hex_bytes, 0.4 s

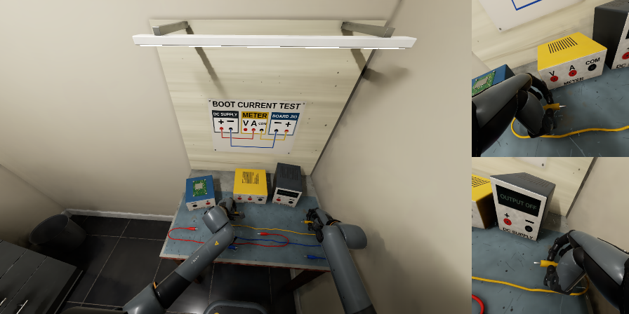R 331 707 317, -29 95 12, 38 0 92, 0, tips 17 33 107, 25 55 108, 6 44 65, -13 41 57. L -8 709 363, 32 95 2, 12 -2 -99, 0, tips 17 -33 107, 25 -55 109, 6 -44 64, -13 -42 57. Base. Camera 744, 0 68 73, 100 0 0

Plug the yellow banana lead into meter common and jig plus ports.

8547E97E281B816863FFF80080080080C80880580080D7FB7FE8197F77CF80D7C581082673DFF9800800800800800800800800800800800800800800800
